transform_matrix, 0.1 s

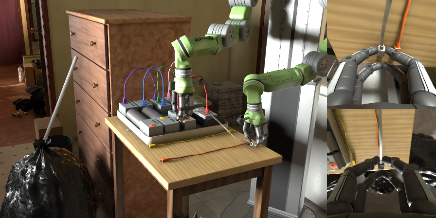R 608 -196 187, 0 0 -100, 56 83 0, 2, tips 19 -9 146, 18 8 146, -18 6 147, -18 -4 147. L 318 -1 26, -14 7 -99, -46 -89 0, 13, tips 19 14 146, 18 -15 146, -18 -7 144, -18 8 144. Base. Camera 1714 471 636, -79 -53 -31, -56 83 0
right matrix: -0.827 0.562 0.000 0.608 0.562 0.827 -0.002 -0.196 -0.001 -0.002 -1.000 0.187; gripper: 0.002; thumb: 0.019 -0.009 0.146; index: 0.018 0.008 0.146; middle: -0.018 0.006 0.147; ring: -0.018 -0.004 0.147
left matrix: 0.878 -0.458 -0.140 0.318 -0.452 -0.889 0.072 -0.001 -0.157 0.000 -0.988 0.026; gripper: 0.013; thumb: 0.019 0.014 0.146; index: 0.018 -0.015 0.146; middle: -0.018 -0.007 0.144; ring: -0.018 0.008 0.144
base: 0.000 0.000 0.000

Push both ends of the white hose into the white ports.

right matrix: -0.827 0.562 -0.001 0.608 0.562 0.827 -0.002 -0.196 0.000 -0.002 -1.000 0.187; gripper: 0.000; thumb: 0.019 0.007 0.137; index: 0.018 -0.017 0.132; middle: -0.018 -0.022 0.130; ring: -0.018 0.024 0.129
left matrix: 0.878 -0.458 -0.140 0.322 -0.452 -0.889 0.072 -0.002 -0.157 0.000 -0.988 0.028; gripper: 0.015; thumb: 0.019 0.016 0.146; index: 0.018 -0.016 0.146; middle: -0.018 -0.008 0.144; ring: -0.018 0.010 0.144
